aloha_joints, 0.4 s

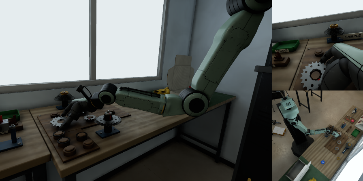R joints -67 15 83 -20 -46 82, 369 632 19, -8 68 -73, 99 13 1, 51, tips 19 8 149, 19 104 150, 8 52 84, -14 49 74. Torso joints 642. Base. Camera -327 555 331, 91 -35 -23, -34 -94 6
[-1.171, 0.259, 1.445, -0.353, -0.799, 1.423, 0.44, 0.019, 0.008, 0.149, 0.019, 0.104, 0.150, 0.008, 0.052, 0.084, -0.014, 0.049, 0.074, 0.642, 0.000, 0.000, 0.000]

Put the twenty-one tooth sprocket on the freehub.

[-1.171, 0.259, 1.450, -0.351, -0.804, 1.421, 0.30, 0.020, 0.017, 0.149, 0.020, 0.097, 0.150, 0.008, 0.052, 0.079, -0.014, 0.050, 0.070, 0.642, 0.000, 0.000, 0.000]
